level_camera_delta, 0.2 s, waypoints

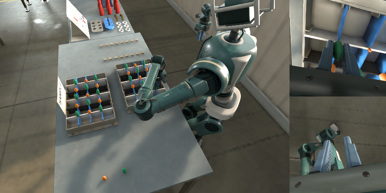R 411 727 1184, 0 100 0, 82 0 57, 24. L 68 814 764, 0 100 0, -96 0 -29, 17. Base. Camera 898, 0 76 65, 100 0 0

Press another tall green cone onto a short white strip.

L500505499500500500483 B500500500
